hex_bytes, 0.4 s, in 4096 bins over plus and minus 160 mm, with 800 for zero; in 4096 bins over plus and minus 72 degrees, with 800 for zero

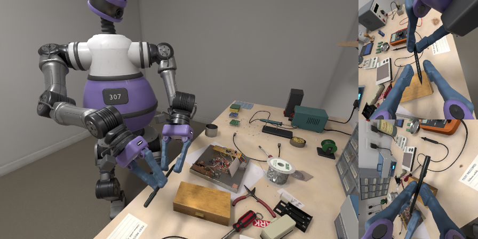R -54 317 298, 67 65 -35, -61 75 23, 7. L -25 315 355, -18 66 -73, -90 19 39, 24. Camera 466, 0 43 90, 100 1 0

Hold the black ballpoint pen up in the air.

801801800801803661FFF6E880A6DE80384F7FBC2E
